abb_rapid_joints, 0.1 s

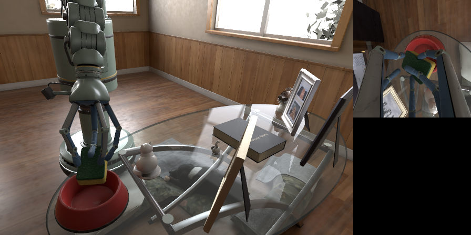R joints 11 28 2 11 -11 10 -124, 724 -208 672, 38 -20 -90, -38 86 -35, 48, tips 0 -41 192, 33 -11 192, -9 -12 175, -21 28 192, -39 -13 192. Torso joints 65. Camera 1206 -314 1013, -72 54 -44, 59 81 4
MoveAbsJ [10.9,28.1,2.3,10.5,-11.2,9.7,-123.9], vmax, fine, tool0;
g_MoveTo 48.3;
Set_thumb [0.0,-41.4,191.6];
Set_index [33.5,-10.9,192.2];
Set_middle [-8.6,-11.8,175.1];
Set_ring [-20.6,28.3,192.1];
Set_little [-39.4,-12.8,191.5];
Set_torso [64.8];

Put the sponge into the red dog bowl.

MoveAbsJ [12.5,29.9,1.9,9.0,-9.9,9.7,-125.1], vmax, fine, tool0;
g_MoveTo 46.7;
Set_thumb [0.0,-41.6,191.8];
Set_index [30.1,-9.7,191.6];
Set_middle [-8.5,-11.7,175.8];
Set_ring [-19.1,25.9,191.6];
Set_little [-39.8,-12.9,192.0];
